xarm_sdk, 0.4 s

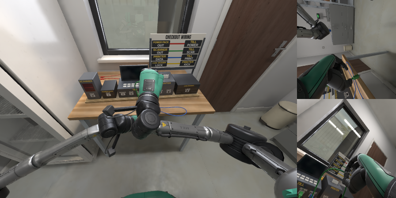R 498 -46 1075, 83 -17 -53, 52 -10 85, 0, tips 18 39 107, 20 51 109, 7 45 63, -10 43 56, -22 42 51. L 427 -47 877, 70 -29 -65, 38 92 0, 17, tips 15 -25 124, 16 -70 126, 6 -44 74, -10 -40 66, -21 -40 59. Base. Head -6 34. Camera 147 -9 1293, 74 -8 -67, -10 -99 1
right.set_servo_cartesian([498.3, -45.8, 1074.6, 122.0, 0.4, 78.4])
right.set_gripper_position(0)
right.move_thumb(17.9, 38.9, 106.8)
right.move_index(19.8, 51.5, 108.5)
right.move_middle(6.7, 44.8, 62.8)
right.move_ring(-10.3, 43.1, 56.0)
right.move_little(-21.9, 41.6, 50.6)
left.set_servo_cartesian([426.6, -47.2, 877.3, 179.9, 49.1, 157.5])
left.set_gripper_position(150)
left.move_thumb(14.6, -24.9, 123.8)
left.move_index(15.6, -69.9, 125.5)
left.move_middle(6.4, -43.7, 74.4)
left.move_ring(-10.0, -40.2, 65.9)
left.move_little(-21.3, -39.5, 59.4)
base.move(0.0, 0.0, 0.0)
head.move(-5.8, 34.5)

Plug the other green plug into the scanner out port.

right.set_servo_cartesian([498.7, -45.8, 1073.5, 122.6, 0.1, 78.0])
right.move_thumb(18.5, 49.2, 100.8)
right.move_index(21.1, 41.5, 101.4)
right.move_middle(6.7, 44.6, 63.1)
right.move_ring(-10.4, 43.4, 56.0)
right.move_little(-21.5, 41.4, 50.9)
left.set_servo_cartesian([425.4, -50.5, 874.8, 179.9, 49.1, 158.0])
left.set_gripper_position(151)
left.move_thumb(14.8, -24.8, 123.9)
left.move_index(15.5, -69.6, 125.5)
left.move_middle(6.4, -43.8, 74.6)
left.move_ring(-10.1, -40.4, 66.0)
left.move_little(-21.0, -39.5, 59.4)
base.move(0.1, 0.0, 0.0)
